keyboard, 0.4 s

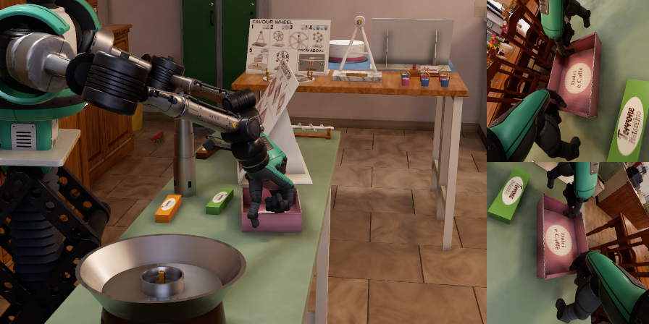R 49 576 1524, 0 96 -27, 64 21 74, 39, tips 15 8 117, 14 85 118, 7 41 70, -10 40 66, -22 39 60. L 47 576 1740, 0 97 25, -67 -18 72, 40, tips 16 -8 117, 15 -86 118, 7 -40 70, -10 -40 66, -22 -39 60. Camera 1454, 0 28 96, 100 0 0

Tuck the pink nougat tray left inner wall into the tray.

R> x15 index 1 0 1 middle 0 3 3 L> w1 x15 index 1 1 -1 middle 0 -2 1
